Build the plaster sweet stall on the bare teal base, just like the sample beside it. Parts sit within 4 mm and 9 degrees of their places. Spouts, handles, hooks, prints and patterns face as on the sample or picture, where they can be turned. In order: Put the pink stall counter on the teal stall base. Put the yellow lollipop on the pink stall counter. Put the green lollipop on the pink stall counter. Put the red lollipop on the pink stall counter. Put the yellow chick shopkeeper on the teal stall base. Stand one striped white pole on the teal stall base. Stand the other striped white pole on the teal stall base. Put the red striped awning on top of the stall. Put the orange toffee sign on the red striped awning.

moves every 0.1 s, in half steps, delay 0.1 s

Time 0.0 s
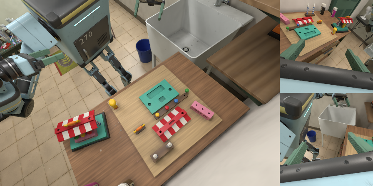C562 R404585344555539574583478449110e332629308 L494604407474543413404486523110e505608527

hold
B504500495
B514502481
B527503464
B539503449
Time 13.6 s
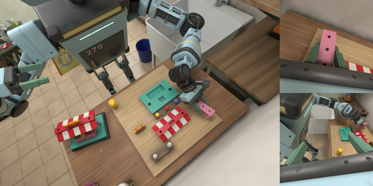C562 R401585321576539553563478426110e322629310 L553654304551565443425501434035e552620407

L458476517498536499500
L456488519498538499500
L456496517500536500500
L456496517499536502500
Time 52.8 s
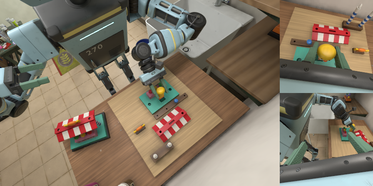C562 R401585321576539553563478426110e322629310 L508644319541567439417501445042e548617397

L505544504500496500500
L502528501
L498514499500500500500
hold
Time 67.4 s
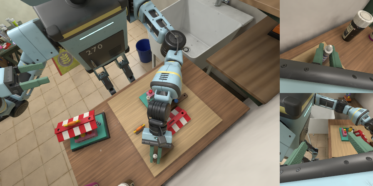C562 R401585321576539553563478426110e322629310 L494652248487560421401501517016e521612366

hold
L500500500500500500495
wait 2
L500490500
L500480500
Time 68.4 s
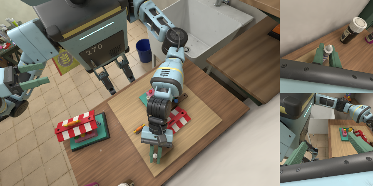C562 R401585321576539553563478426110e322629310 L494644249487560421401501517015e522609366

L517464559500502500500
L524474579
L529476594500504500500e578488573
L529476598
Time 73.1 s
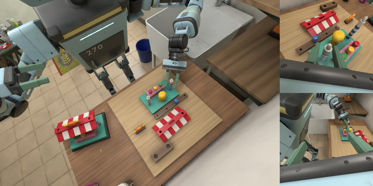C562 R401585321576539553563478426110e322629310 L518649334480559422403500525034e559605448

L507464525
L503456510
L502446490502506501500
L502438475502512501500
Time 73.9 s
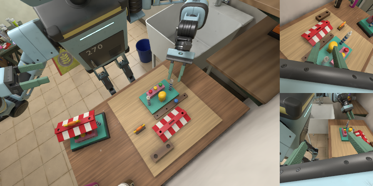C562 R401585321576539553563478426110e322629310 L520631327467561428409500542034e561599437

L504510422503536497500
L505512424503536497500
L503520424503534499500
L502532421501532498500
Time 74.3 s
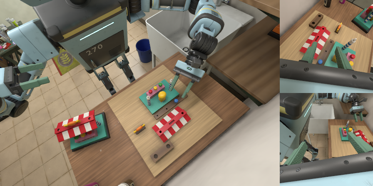C562 R401585321576539553563478426110e322629310 L521633312452564440421499562049e560602421

L497550428502528496500
L495564439502522496500
L493566458501514498500
L493558475499506497500
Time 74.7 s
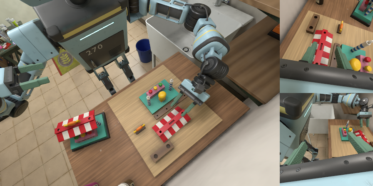C562 R401585321576539553563478426110e322629310 L520643296440565453437499578049e552609400

L495542487
L496526494500500500500
L499512497
hold
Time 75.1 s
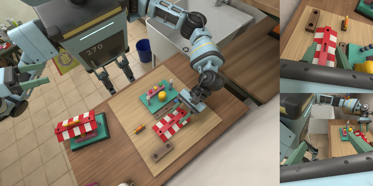C562 R401585321576539553563478426110e322629310 L519653293439565455440499580049e548614395

hold
hold
L498506499500500500495
L495512496
L490524492498500499495
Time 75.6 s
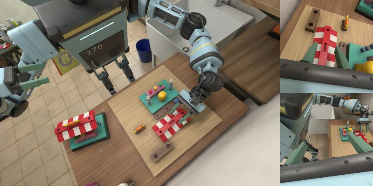C562 R401585321576539553563478426110e322629310 L518654293439565455440499580044e548614394

L487532488
L485534489500500500495
L485528489
L490524492500500500495
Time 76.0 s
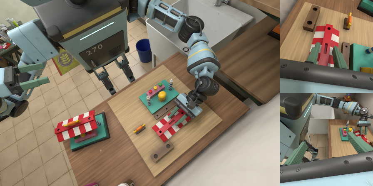C562 R401585321576539553563478426110e322629310 L515660290439565454440500580034e545618392

L494516493
hold
hold
L502500501501498498495
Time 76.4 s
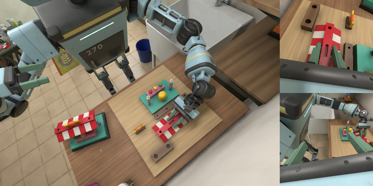C562 R401585321576539553563478426110e322629310 L514663289439565454440500580029e544619391

hold
L500500500500500500495
hold
L500500500500500500495
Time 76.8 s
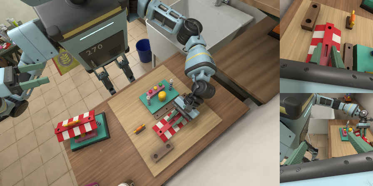C562 R401585321576539553563478426110e322629310 L514663289440565454439500580024e544618391

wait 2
L500490500500500500504
L500478500
L500454500
L499432502e514462503
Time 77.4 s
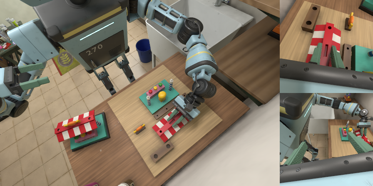C562 R401585321576539553563478426110e322629310 L514658289440565454439500579024e546616391

L496412509e520452510
L494400519500502500500e521450517
L487402536e526454530
L482406553499502502500e531458545
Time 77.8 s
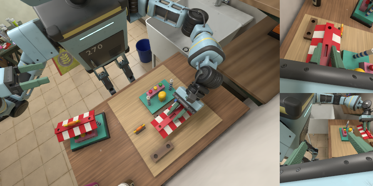C562 R401585321576539553563478426110e322629310 L514641292440566454440500580024e549608393

L477426573499504502500e533466561
L473438586e532472569
L470460594502504501500
L468474593
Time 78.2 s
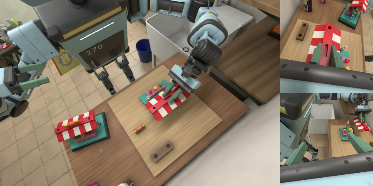C562 R401585321576539553563478426110e322629310 L507625311439565455441500581024e557599410

L474490580500504500500
L479506561
L487530536
L495546517
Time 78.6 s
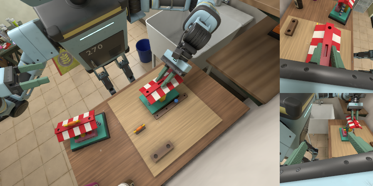C562 R401585321576539553563478426110e322629310 L503626324438565456442500582024e560600421

L500542504
L500528500
L500514500
hold
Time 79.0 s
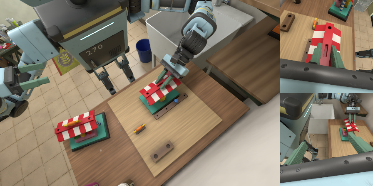C562 R401585321576539553563478426110e322629310 L503632325438565456443500582024e560603422

hold
hold
L498504499
L498508499
L500508500
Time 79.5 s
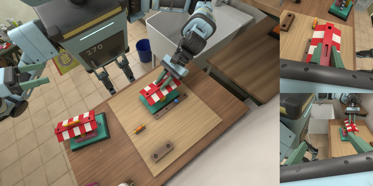C562 R401585321576539553563478426110e322629310 L503633325438565456443500582024e560604422

L500508500
L500510500
L500510500
L500510500
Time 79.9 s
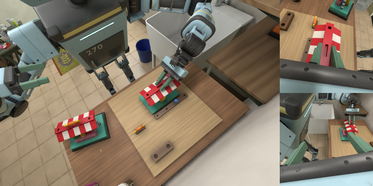C562 R401585321576539553563478426110e322629310 L503635325438565456443500582024e560604422

L500512500
L500510500
L500506500
hold
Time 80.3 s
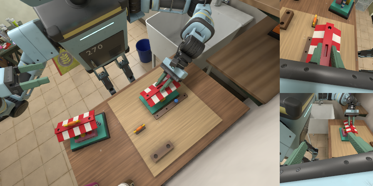C562 R401585321576539553563478426110e322629310 L503638325438565456443500582024e560605423

hold
L500502500502500501519
hold
hold
hold
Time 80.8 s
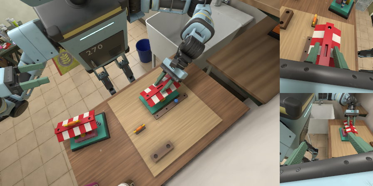C562 R401585321576539553563478426110e322629310 L503638325438565457443499582043e559605422

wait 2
L500490500
L500478500e502484501
L496464498500498500500
L494458493500492500500
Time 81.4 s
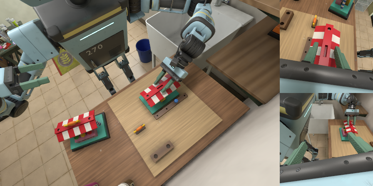C562 R401585321576539553563478426110e322629310 L502635325438565457442499582043e560603422

L485470483500482500500
L478484474498472499500
L474494470498466499500
L474498470499462502500
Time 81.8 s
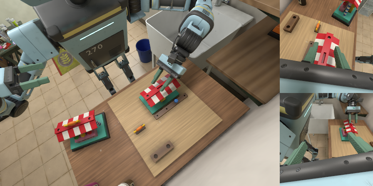C562 R401585321576539553563478426110e322629310 L499629321446565447430500572043e560599420

L472500469499462502500
L474500470500462500540
L474500468500462500540
L476502469500462500540
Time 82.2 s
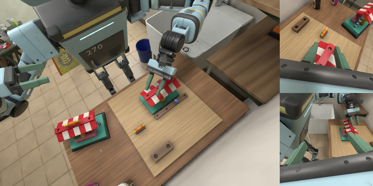C562 R401585321576539553563478426110e322629310 L494629315460565435415500552044e559597414

L475502470500462500527
L475500470499460502500
L474498470499460502500e472504432
L475500470500462500500e466502430
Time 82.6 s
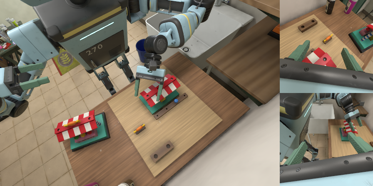C562 R401585321576539553563478426110e322629310 L488629307483565426403500523086e553598399

L475500470498462499500e459502427
L476500473498462499500
L476502475500462500500
L474504474500462500500
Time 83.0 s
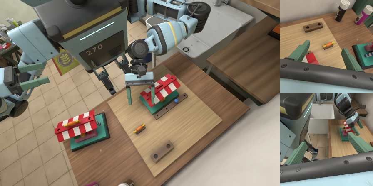C562 R401585321576539553563478426110e321629310 L483629302502564423400501498086e546599387

L475510472500462500500
L476516473500462500500
L479526472500464500500
L479538472501464498500e431510448
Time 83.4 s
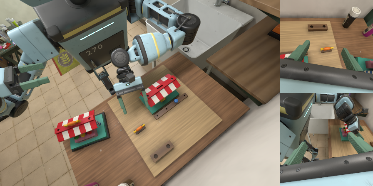C562 R401585321576539553563478426110e322629310 L477631295526564427406500466086e529601369

L482558471501466498500e434500456
L488572471500472500500e443496464
L496578477500482500500e460502477
L502570486500492500500e477516488
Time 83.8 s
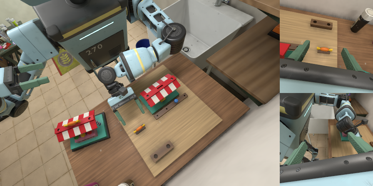C562 R401585321576539553563478426110e322629310 L474643290542564435415501447086e519601362

L501546492
L502532496502500501500
L502512496
L500506500500500500500
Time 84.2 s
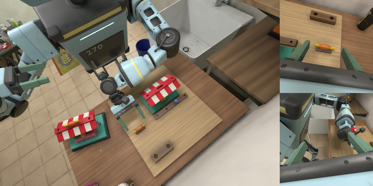C562 R401585321576539553563478426110e322629310 L474654287544564437418501443086e515605361

hold
hold
L502504496500500500497
L505512493
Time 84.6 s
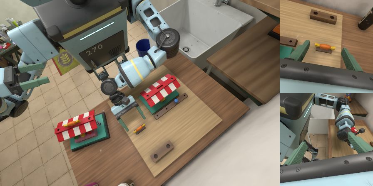C562 R401585321576539553563478426110e322629310 L474655287544563437418501443085e515605361

L508522490502498501497
L512530487
L511534485499500502497
L510532487499500502500
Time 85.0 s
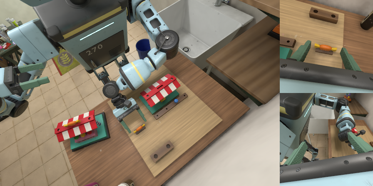C562 R401585321576539553563478426110e322629310 L476659285545564438418501443080e514607361

L509522489500500500497
L505516493
L502508496500500500497
hold
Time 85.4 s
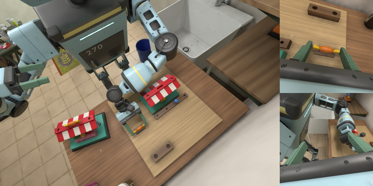C562 R401585321576539553563478426110e322629310 L478664283544564437418501443074e514610361

hold
L500500500500500500497
hold
L500500500500500500497
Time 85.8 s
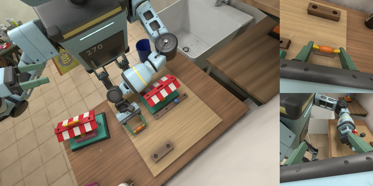C562 R401585321576539553563478426110e322629310 L477665283544564438418501443068e514610361

hold
L500500500500500500497
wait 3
L500490500
L500478500
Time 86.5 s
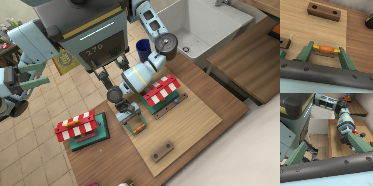C562 R401585321576539553563478426110e322629310 L477664283544564438418501443065e514610361

L500462500
L501446503
L503426503
L505412509e516446502
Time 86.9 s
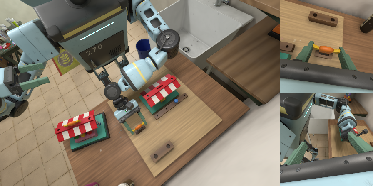C562 R401585321576539553563478426110e322629310 L478652283544564438418501443065e516604361

L513402521
L523404533
L533420550
L543436563
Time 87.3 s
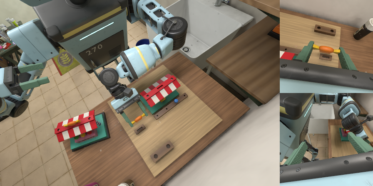C562 R401585321576539553563478426110e322629310 L482633290544564438418501443065e524593365

L552454573
L557472582e567480558
L559484587e568486567
L560492585e565492572
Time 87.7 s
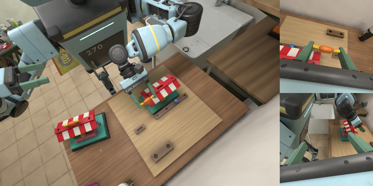C562 R401585321576539553563478426110e322629310 L494625307544564437418501443065e538588377

L555496581
L548504572
L535514551
L523528533
